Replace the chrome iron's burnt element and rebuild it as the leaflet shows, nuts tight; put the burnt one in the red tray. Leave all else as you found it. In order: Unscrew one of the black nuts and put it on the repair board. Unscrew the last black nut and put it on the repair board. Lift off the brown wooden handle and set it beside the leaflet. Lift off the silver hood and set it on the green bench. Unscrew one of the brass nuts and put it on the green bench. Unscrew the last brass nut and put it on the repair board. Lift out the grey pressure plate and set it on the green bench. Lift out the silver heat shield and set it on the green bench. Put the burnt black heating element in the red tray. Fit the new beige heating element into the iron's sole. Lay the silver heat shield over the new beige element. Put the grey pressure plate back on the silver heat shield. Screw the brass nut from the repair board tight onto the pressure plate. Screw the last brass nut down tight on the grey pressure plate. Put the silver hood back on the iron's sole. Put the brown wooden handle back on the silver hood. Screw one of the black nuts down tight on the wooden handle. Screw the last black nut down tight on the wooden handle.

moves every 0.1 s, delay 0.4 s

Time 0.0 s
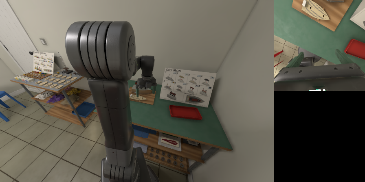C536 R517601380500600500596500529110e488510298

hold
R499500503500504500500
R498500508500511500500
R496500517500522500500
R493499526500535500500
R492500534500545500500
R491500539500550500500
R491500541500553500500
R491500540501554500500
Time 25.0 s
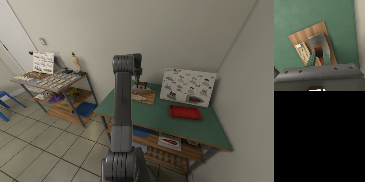C536 R502617451500600500543500590023e486540361

R499499498500444500500
R499499498500445500500
R499499498500453500500
R499499499500464500500
R499497499500480500500
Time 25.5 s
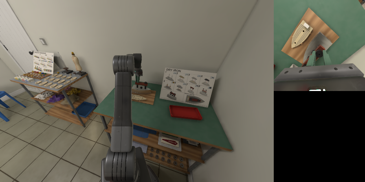C536 R502616451500600500442500581023e486540361

R499496499
hold
hold
hold
R499492498500503500500
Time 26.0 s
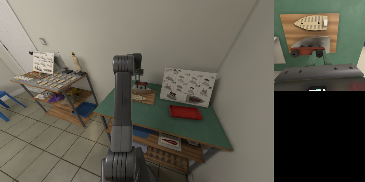C536 R502616451500600500402500519023e486541361

R496486496500508500500
R489484490500522500500
R482487486500537500500
R478491483500547500500
R477498482499551500500
R476503481499552500500
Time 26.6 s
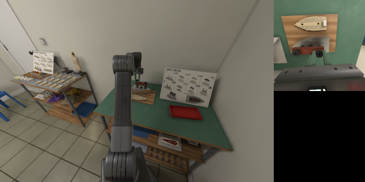C536 R502613450500600500403500525023e486540360

R476507482500552500500
R477514482500552500500
R478522482500552500500
R478535483500548500500
R481545485500541500500
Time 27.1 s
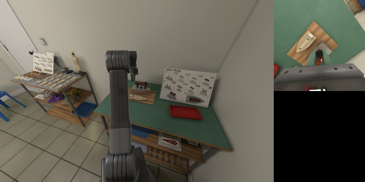C536 R490610442500600500455500590023e481532352

R487550490499528500500
R494547494500516500500
R497537496500507500500
R499524498
R500515499
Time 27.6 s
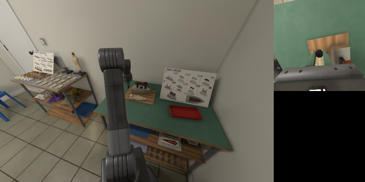C536 R479626433500600500544500590023e476530348

R501509499
R500504499
R500501499
hold
hold
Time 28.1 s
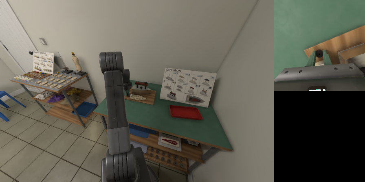C536 R477645432500600500556500583023e474535354

R500500499500501500516
hold
hold
hold
hold
hold
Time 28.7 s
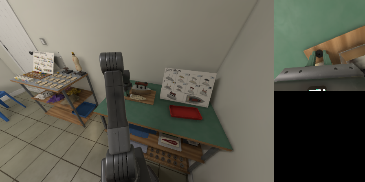C536 R477646432500600500557500582023e474535355

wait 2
R500492499
R500482500501501500500
R503467500501507500500
R506454501500515500500
R513451503500531500500
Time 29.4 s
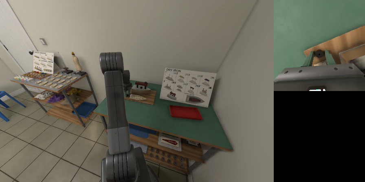C536 R477646431500600500557500582039e474535355

R518455504500546500500
R521465505500553500500
R522475506500555500500
R522482506499555500500
R521486505500555500500
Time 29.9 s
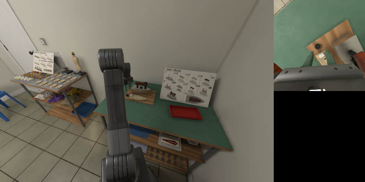C536 R480627433500600501576500564039e476530348

R521490505500555500500
R522492505500555500500
R522494505500555500500
R521495505500555500503
R521496505500555500500
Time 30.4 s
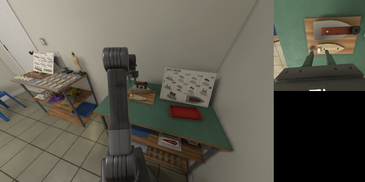C536 R492614436500600500595500467039e481529347

R521498505500555499500
R521498505500555499500
R521498505501555500500
R522499505501555500500
R521500505500555500500
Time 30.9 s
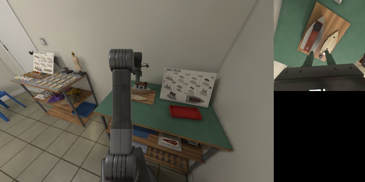C536 R504611439500600499519500402039e487531351

R520500505500554499500
R519499504500551499500
R515499503500540500500
R510499502500526500500
R504499501500513500500
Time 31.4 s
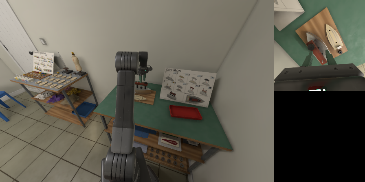C536 R515611443500600500424499435042e492535355

hold
hold
hold
R499502498501499499500
R499506498
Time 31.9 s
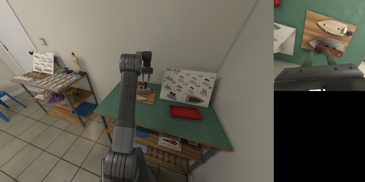C536 R523611445499600499400499493042e495538358

R499509499
R500511499
R500510499
R499508499
hold
R499500499
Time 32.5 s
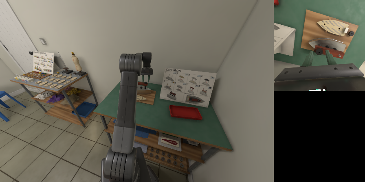C536 R523613445500600500400500493042e495538358

R500498499500500500460
R500499499500500500460
R499499499500500500460
R499499499500500500471
hold
